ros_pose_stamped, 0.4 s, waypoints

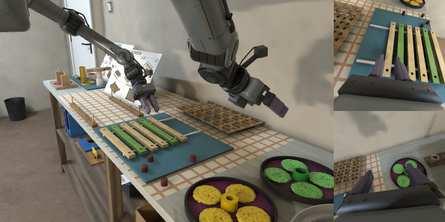R 600 -396 209, 82 -6 -57, -8 -100 0, 94. L 503 85 71, 5 -77 -64, -100 -6 0, 31. Base. Camera 50 -813 418, 48 81 -33, 86 -50 0
right_pose: {position: {x: 0.5996, y: -0.3958, z: 0.2088}, orientation: {x: 0.886, y: -0.036, z: 0.461, w: 0.017}}
right_gripper: {position: 0.0940}
left_pose: {position: {x: 0.5028, y: 0.0852, z: 0.0705}, orientation: {x: 0.659, y: -0.620, z: 0.310, w: 0.291}}
left_gripper: {position: 0.0311}
base: {forward: 0.0000, left: 0.0000, turn_left: 0.000}

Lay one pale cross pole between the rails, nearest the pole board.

right_pose: {position: {x: 0.5995, y: -0.3958, z: 0.2088}, orientation: {x: 0.886, y: -0.036, z: 0.461, w: 0.016}}
left_pose: {position: {x: 0.5074, y: -0.0189, z: 0.0644}, orientation: {x: 0.652, y: -0.615, z: 0.322, w: 0.304}}
base: {forward: 0.0000, left: -0.0001, turn_left: 0.000}
